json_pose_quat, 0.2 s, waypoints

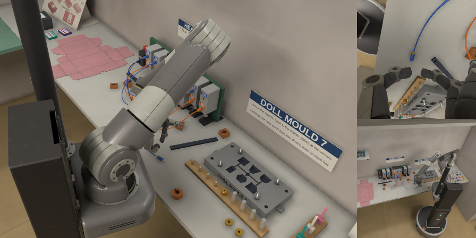R 317 344 82, 20 -9 -97, 73 68 9, 20, tips 0 -23 158, 30 125 157, 0 20 160, -30 125 157. Base. Camera -22 -604 1107, 30 69 -66, 94 -35 6
{"arm": {"position": [0.317, 0.344, 0.082], "rotation": [0.112, 0.403, 0.908, -0.001], "gripper": 0.020, "thumb": [0.000, -0.023, 0.158], "index": [0.030, 0.125, 0.157], "middle": [0.000, 0.020, 0.160], "ring": [-0.030, 0.125, 0.157]}, "base": [0.000, 0.000, 0.000]}

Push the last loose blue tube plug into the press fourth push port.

{"arm": {"rotation": [0.112, 0.402, 0.909, -0.001], "middle": [0.000, 0.021, 0.160]}, "base": [0.000, 0.000, -0.001]}
